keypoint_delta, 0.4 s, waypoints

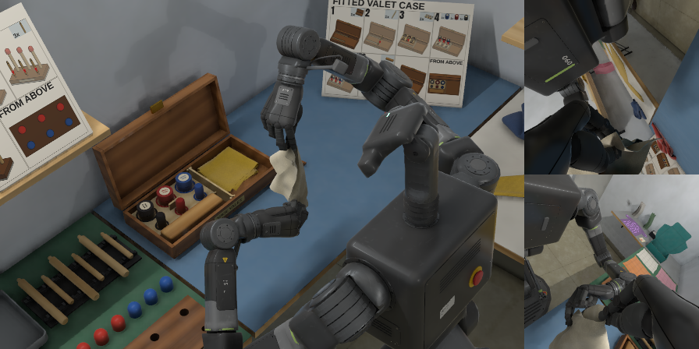R 6 1143 1288, 0 100 0, -39 0 -92, 0, tips 14 48 124, 26 47 125, 7 51 128, -10 43 56, -22 41 51. L 17 1319 1259, 38 24 89, -92 1 39, 0, tips 14 -38 125, 23 -49 125, 6 -48 126, -10 -43 56, -22 -41 51. Base. Camera 1496, -3 69 72, 100 5 0

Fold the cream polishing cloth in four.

R492502502502500504498500496t505527486i493487494m497482489r500500500l501499501 L505492492490517499490515501t505470486i496514494m498514491r500500500l500500500 B500500500
